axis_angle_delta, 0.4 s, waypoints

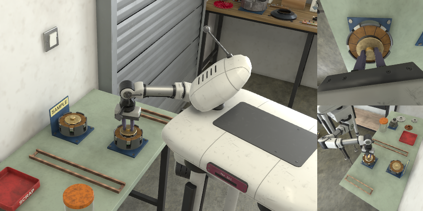R 660 -91 101, 6 -11 -99, 86 51 -1, 25. Base. Camera -379 978 1202, 53 -65 -55, -75 -66 6

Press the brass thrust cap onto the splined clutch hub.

position: 0.0 0.0 -1.3; rotation: 0.48 -0.87 0.09 0.1; gripper: 0.0
base: 0.0 0.0 0.0
